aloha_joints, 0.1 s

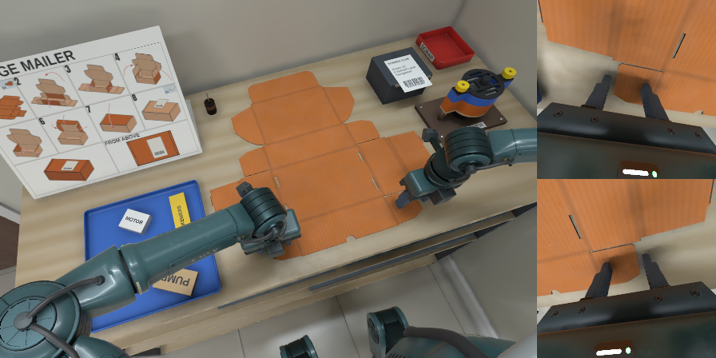R joints 106 52 -115 121 -88 70 -113, 389 -192 15, 3 6 -100, 0 -100 -6, 50. L joints 106 41 -116 119 -86 68 -105, 386 138 14, 2 -6 -100, 0 -100 6, 50. Torso joints 300. Base. Camera 196 174 678, 46 -10 -88, -29 -96 -5
[1.858, 0.719, -2.019, 2.082, -1.508, 1.180, -1.835, 0.46, 1.847, 0.909, -2.013, 2.111, -1.542, 1.223, -1.980, 0.46, 0.300, 0.000, 0.000, 0.000]

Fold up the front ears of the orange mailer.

[1.848, 0.696, -2.010, 2.073, -1.507, 1.170, -1.821, 0.45, 1.838, 0.887, -2.005, 2.110, -1.541, 1.212, -1.960, 0.45, 0.300, 0.000, 0.000, 0.000]
